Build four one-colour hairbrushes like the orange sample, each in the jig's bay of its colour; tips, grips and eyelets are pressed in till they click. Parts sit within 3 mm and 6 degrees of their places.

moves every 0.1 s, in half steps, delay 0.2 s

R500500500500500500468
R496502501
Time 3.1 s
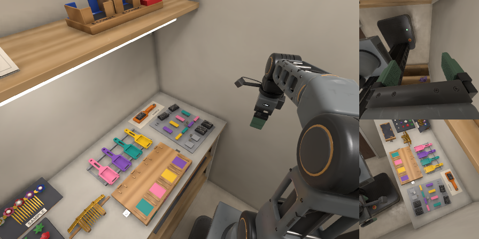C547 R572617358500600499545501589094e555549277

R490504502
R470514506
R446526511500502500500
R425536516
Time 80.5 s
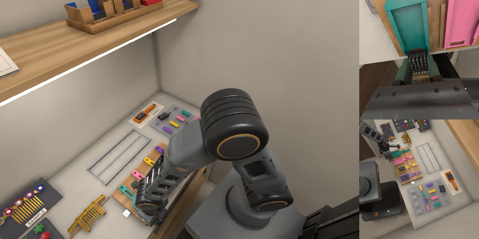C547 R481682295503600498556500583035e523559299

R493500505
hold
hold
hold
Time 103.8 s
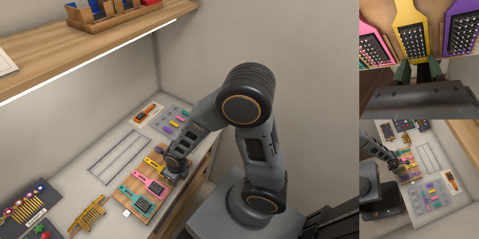C547 R499682330500600500557500582042e533556315

hold
R500504500500500500510
R500504500500500500509
hold
hold
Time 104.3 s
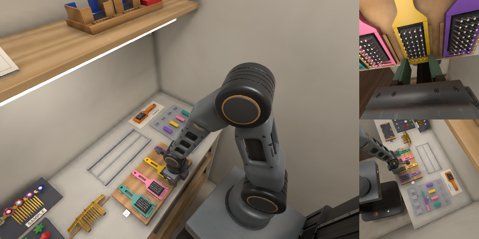C547 R499682330500600500557500582042e533556314

hold
R502500499
R503496497499500498500
R508490493497500497500
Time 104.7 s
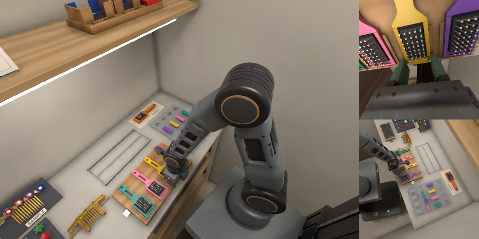C547 R499683330500600500557500582051e532556315

R510488492497500497500
hold
R502498499
R500500500499500498469
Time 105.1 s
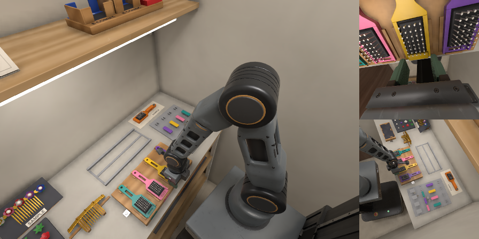C547 R501681329502600499557500582051e534555314

hold
hold
hold
hold
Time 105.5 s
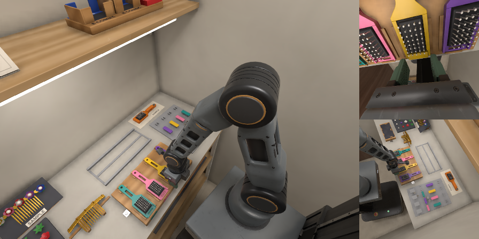C547 R501681329503600498557500582045e534555314

hold
hold
hold
hold
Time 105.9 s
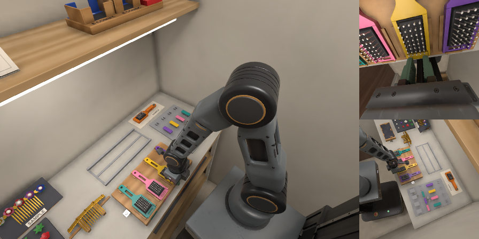C547 R501681329502600498557500582020e534555314

R500504500
R500510500
R500518500
R500520500
R500526500500500500500
R500530500
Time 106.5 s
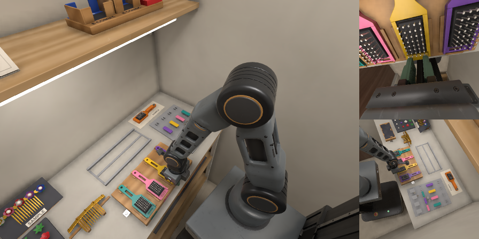C547 R501682329502600499557500582020e533555314

hold
R500530500
hold
hold
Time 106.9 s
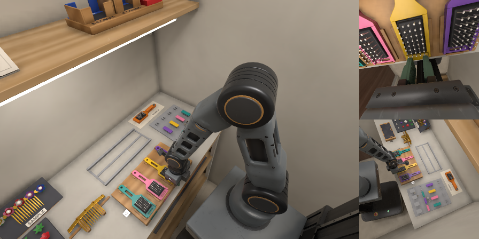C547 R501682329500600500557500582020e533555314

R500520500
R501506502496500495527
R502476506
R504446516
R508442540500502500500
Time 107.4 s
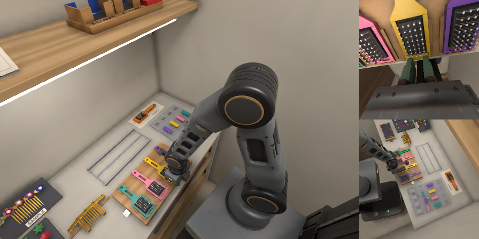C547 R501682329501600499557500582020e534555314

R510462569
R512484591502502499500
R516496605502502499500
R518500608502504499500
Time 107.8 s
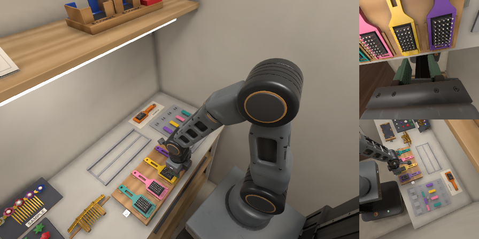C547 R502672337502600498557500582044e542552313

R517500611
R517500611503502501500
R517502611503502501500
R517502611503504501500
